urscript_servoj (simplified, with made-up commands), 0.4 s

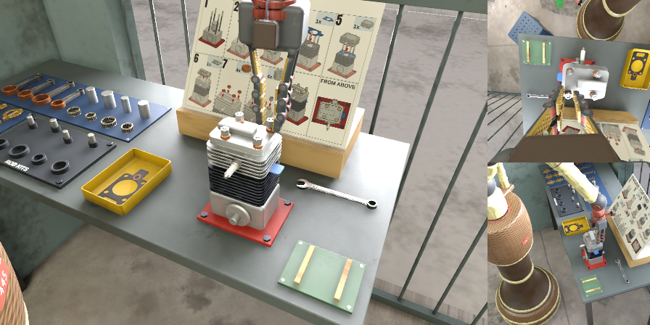R joints -16 26 35 82 0 36 144, 608 161 226, 0 0 -100, -79 62 0, 20. Torso joints 408. Camera 403 -329 542, 24 75 -62, 95 -31 -1
servoj([-0.2722, 0.4514, 0.6105, 1.4388, -0.0056, 0.6369, 2.5118])
rq_move(216)
set_torso([0.408])

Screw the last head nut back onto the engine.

servoj([-0.2698, 0.4517, 0.6090, 1.4394, 0.0055, 0.6388, 1.5407])
